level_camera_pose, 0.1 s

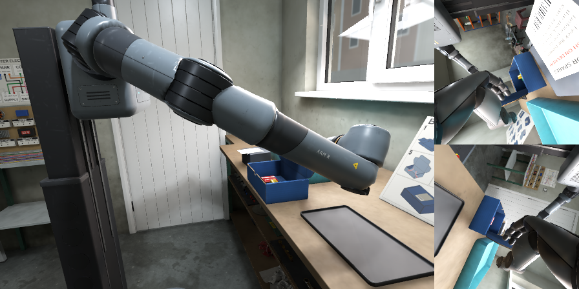R 296 227 652, 50 41 76, -84 4 54, 39, tips 16 19 124, 26 75 125, 6 75 125, -13 40 67. L 236 230 1056, 67 43 -61, 68 -2 74, 38, tips 17 -20 123, 26 -74 124, 6 -74 125, -13 -40 66. Base. Camera 1192, -1 23 97, 100 6 0
R574557413550541576416504554039t500500500i500500500m500500500r500500500 L559558514567543439568498574038t500500500i500500500m500500500r500500500 B500500500

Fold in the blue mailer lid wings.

R573557417550541576416504553029t501510498i499495500m500495499r500500498 L559558510568542440568497574031t501492499i500503500m500504499r500500499
